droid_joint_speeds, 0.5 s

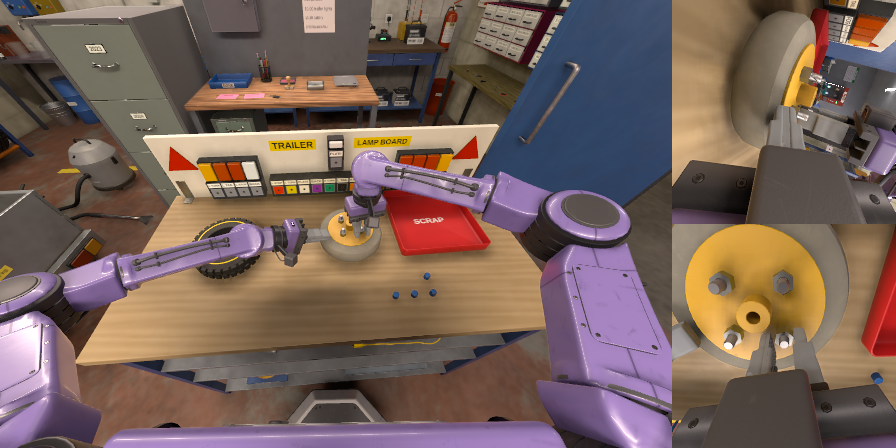R joints 102 26 77 85 -48 -100 74, 542 -81 78, 0 0 -100, 25 -97 0, 22. L joints 80 53 81 109 -49 -13 41, 538 27 67, 37 -85 -36, 14 -33 93, 0. Torso joints 734. Base. Head -1 48. Camera 127 -1 569, 67 -1 -74, -1 -100 0

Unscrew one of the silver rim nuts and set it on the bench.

[0.19, -0.10, -0.27, -0.04, 0.15, 0.21, 1.41, 0.77, 0.00, 0.00, 0.00, 0.00, 0.00, 0.00, 0.00, 1.00, 0.000, 0.000, 0.000, 0.000, 0.00, 0.00]
